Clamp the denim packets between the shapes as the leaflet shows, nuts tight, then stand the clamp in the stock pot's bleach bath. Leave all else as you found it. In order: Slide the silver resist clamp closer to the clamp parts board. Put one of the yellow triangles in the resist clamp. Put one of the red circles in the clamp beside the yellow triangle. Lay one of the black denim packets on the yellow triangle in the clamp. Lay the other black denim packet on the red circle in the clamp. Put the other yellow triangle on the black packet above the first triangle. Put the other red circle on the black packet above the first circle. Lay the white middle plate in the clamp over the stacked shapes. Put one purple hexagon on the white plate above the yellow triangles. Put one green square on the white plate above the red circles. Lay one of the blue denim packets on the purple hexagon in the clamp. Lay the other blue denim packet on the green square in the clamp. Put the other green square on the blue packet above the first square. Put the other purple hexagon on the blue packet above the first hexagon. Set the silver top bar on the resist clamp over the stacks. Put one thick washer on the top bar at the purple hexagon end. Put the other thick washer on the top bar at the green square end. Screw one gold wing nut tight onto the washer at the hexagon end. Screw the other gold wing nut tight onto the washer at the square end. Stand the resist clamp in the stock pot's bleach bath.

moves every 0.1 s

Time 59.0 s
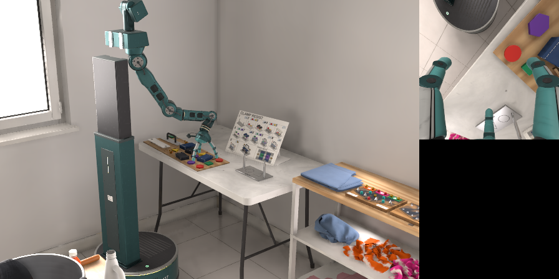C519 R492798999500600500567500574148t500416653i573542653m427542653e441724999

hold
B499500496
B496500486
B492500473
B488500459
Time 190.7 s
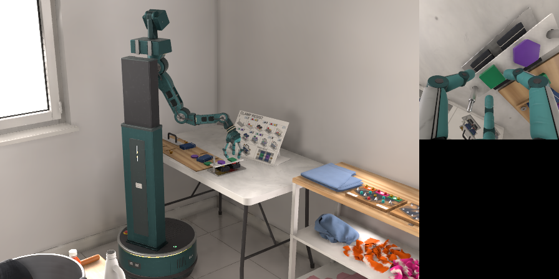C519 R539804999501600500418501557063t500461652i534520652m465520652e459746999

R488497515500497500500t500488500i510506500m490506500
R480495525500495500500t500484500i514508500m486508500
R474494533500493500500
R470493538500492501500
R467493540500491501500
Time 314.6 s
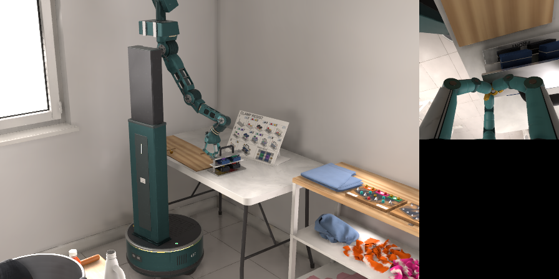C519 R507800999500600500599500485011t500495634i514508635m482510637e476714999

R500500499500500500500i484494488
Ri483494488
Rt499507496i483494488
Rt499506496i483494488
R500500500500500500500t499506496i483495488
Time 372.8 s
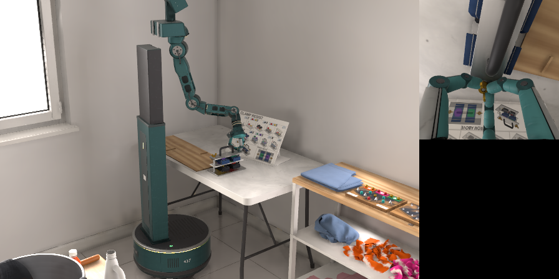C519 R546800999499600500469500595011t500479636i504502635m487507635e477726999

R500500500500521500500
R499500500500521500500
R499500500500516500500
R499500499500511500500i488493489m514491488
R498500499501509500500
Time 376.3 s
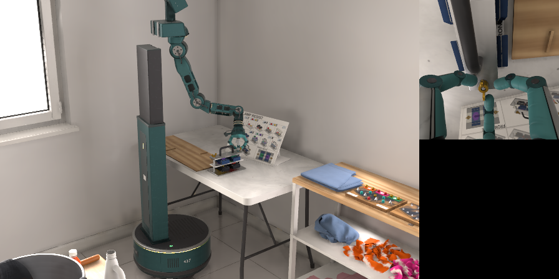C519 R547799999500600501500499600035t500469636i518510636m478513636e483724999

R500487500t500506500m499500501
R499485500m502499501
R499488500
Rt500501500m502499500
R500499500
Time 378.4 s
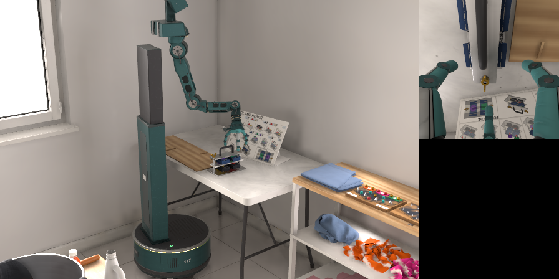C519 R543790999500600501488499599128t500428653i564537653m437536653e477726999

R483489486500484500500i491495500m509495500
R481492484500483500500t500504500i491495500m510494500
R479494483500483500500t500505500i490494500m510494500
R479494483500483500500t500507500i491495500m510494500
R480492484499483500500t500508500i491495500m510494500
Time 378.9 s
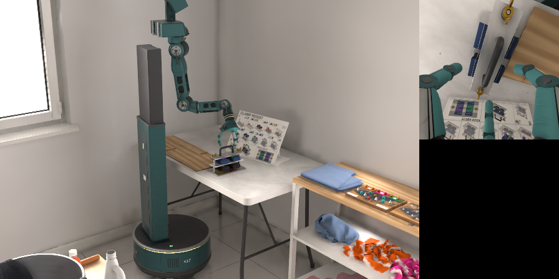C519 R533785999500600501458499591101t500437652i550529653m451528653e463729999

R483491486499485500500t500508500i490494500m510494500
R488492490499489500500t500508500i490494500m510494500
R492494494500493500500t500508500i490494500m510494500
R496497497500496500500t500508500i490494500m510494500
Rt500509500i489494500m511494500
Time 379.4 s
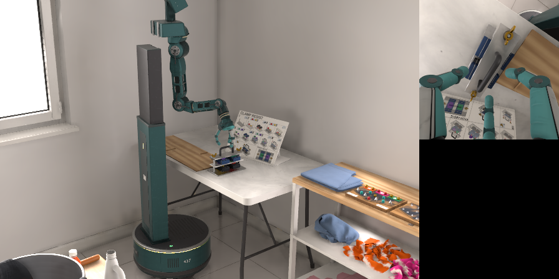C519 R528782999500600500444500583071t500450652i536521653m466520653e456729999

Rt500512500i489494500m511494500
Rt500512500i489494500m510494500
Rt500512500i495497500m505497500
Rt500512500i495497500m504498500
Rt500512500i496498500
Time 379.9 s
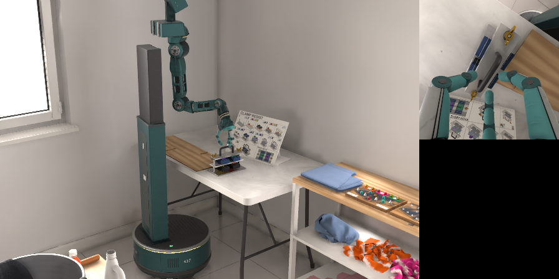C519 R528782999500600500444500583042t500468653i525514653m477513653e456729999

Rt500503499i492495498m507496498
R500502500t500501500i498499500m501499500
R500507501500499500500t500502500i498499499m502499499
R499513501500498500500t500511497i490494495m510494495
R499518501t500501500i501501500m498501500
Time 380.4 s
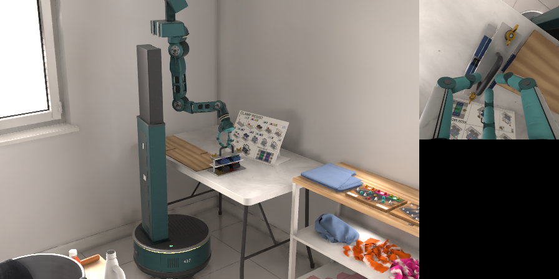C519 R528786999500600500443500582024t500477651i516509650m484509650e456729999

R500519501t500500501
R500515500i507504503m493504503
R500510500
R500504500500500500500
hold
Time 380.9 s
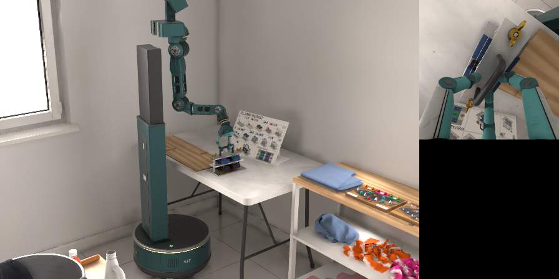C519 R528792999500600500443500582034t500474653i522513653m478513652e456729999

hold
Rt500506500i495497500m504498500
hold
Rt500506500m504497500
Rt500506500i495497500m504497500
Rt500506500i495497500m504497500
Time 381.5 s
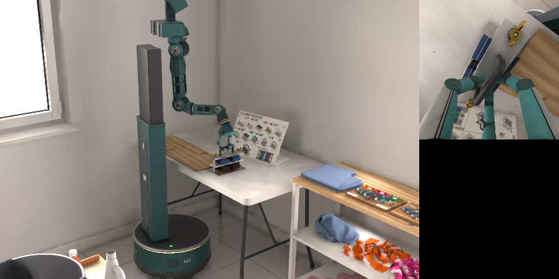C519 R528792999500600500443500582021t500483653i516509653m483510653e456729999

Rt500506500i495497500m505497500
Rt500506500i495497500m505497500
Rt500506500i495497500m505497500
Rt500506500i495497500m505497500
Rt500506500i495497500m505497500
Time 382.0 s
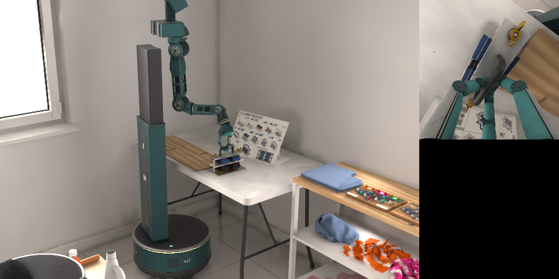C519 R528792999500600500443500582004t500491653i509505653m490506653e456729999

Rt500501499i495497499m505497499
Ri495497500m505497500
Rt500505498i496498498m503498498
Rt500513495i488493492m511493493
Rt500514494i487493490m512493491
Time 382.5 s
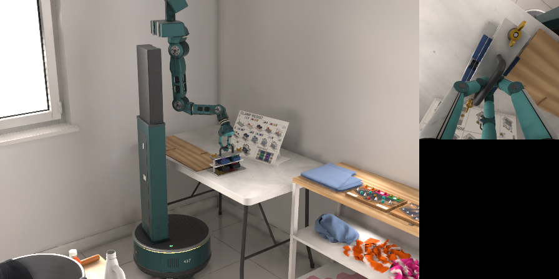C519 R528792999500600500443500582000t500492653i506503653m493504652e456729999

Rt500521488i478487483m521488484
Rt500525483i472484476m527485477
R499499501
R499497501m526485478
R499493501
R499490501
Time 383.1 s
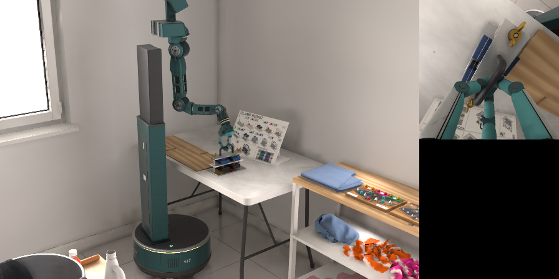C519 R528791999499600501443499582000t500493653i505503652m494503651e456729999

R499487501
R500482501
R501477500
R502471498
R502462497
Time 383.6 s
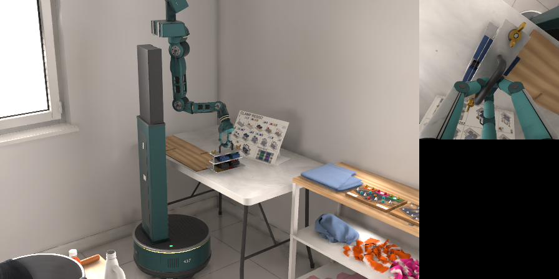C519 R527785999499600501443499582000t500493653i505503652m494503651e456729999

R504464494
R508467491
R509467488500501500500
R512459483499502499500
R513452479499502499500
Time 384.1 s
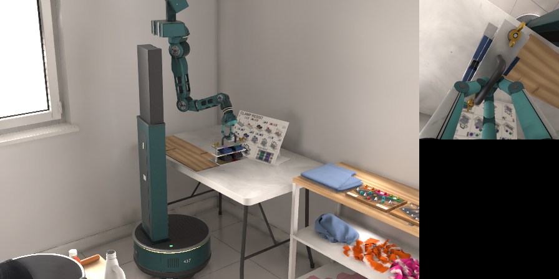C519 R532770999499600501444499583000t500493653i505503652m494503651e463729999

R515447478499502499500
R516443476499502499500
R516442476500502499500
R517441475500502499500
R517441476499502499500
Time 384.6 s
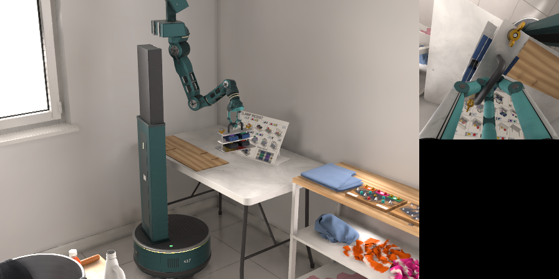C519 R541745999499600501448499585000t500493653i505503652m494503651e481724999

R517442476499502499500
R516442476499502499500
R516441476499502499500
R516441476499503499500
R515441476
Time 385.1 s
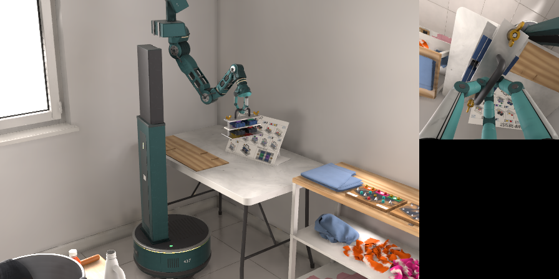C519 R551719999499600501451499587000t500493653i505503652m494503651e501710999

R515441477499502499500
R514443478499502499500
R512447480499502499500
R510453484499502498500
R507461488
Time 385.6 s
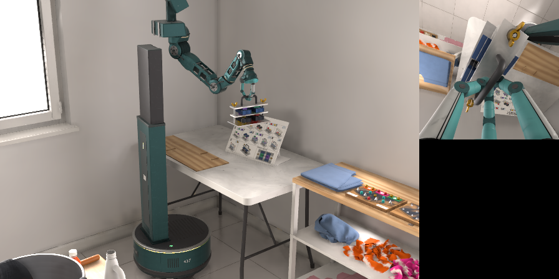C519 R559698999499600501454498589000t500493653i505503652m494503651e514690999

R505468492
R502475496
R499482500
hold
hold
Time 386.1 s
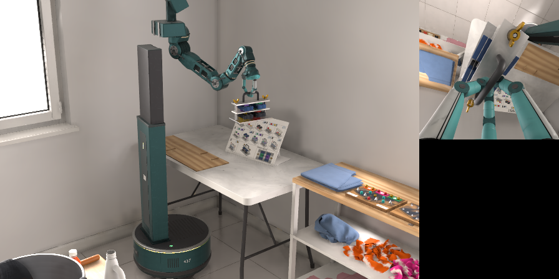C519 R560694999499600501454499589000t500493653i505503652m494503651e516685999

hold
hold
R496488502
R495486503
R494486504
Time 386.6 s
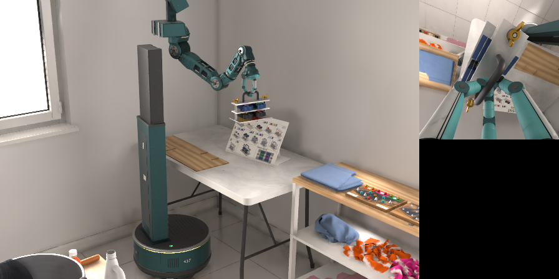C519 R560693999500600501454499589000t500493653i505503652m494503651e516685999

hold
hold
hold
hold
hold
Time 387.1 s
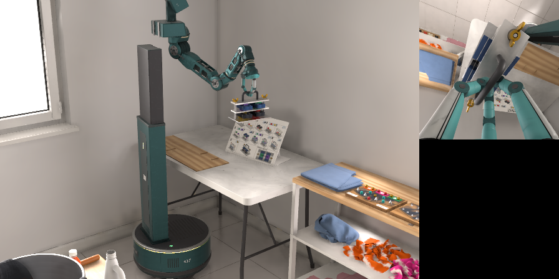C519 R560693999500600501454499589000t500493653i505503652m494503651e516685999

hold
hold
B499500499
B493500496
B482500489
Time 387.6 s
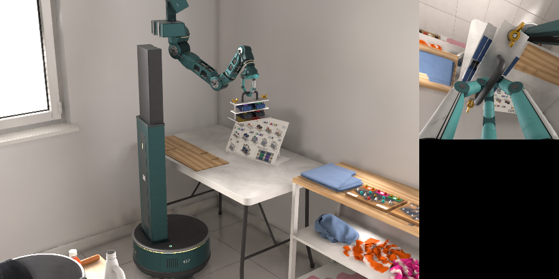C519 R558693999499600501455499589000t500493653i505503652m494503651e515685999

R494488501499501499500 B469501481
B458501473
R487486495 B449501469
B442502465
B437502461
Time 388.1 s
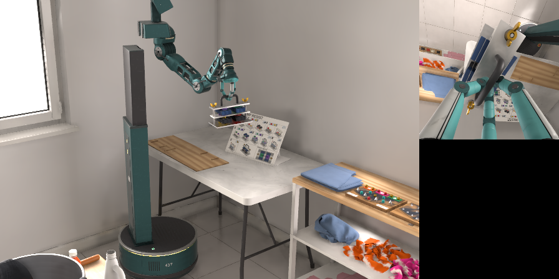C519 R524693978500600501466499594000t500493653i505503652m494503651e490685999

B435502461
B435502461
B439502462
B444502466
B451502471
